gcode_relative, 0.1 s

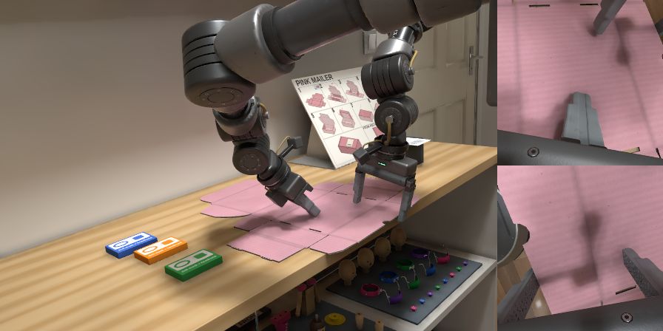R 435 -61 13, 21 1 -98, 98 5 21, 99. L 532 48 18, -19 -62 -76, -95 31 -2, 0. Base. Camera -101 793 384, 72 -65 -25, -68 -72 -9

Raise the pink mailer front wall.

T1 G91 G1 X1.4 Y0.2 Z6.9 A0.0 B0.0 C0.0 S99.0
T2 G91 G1 X0.0 Y0.0 Z0.0 A0.0 B0.0 C0.0 S1.2
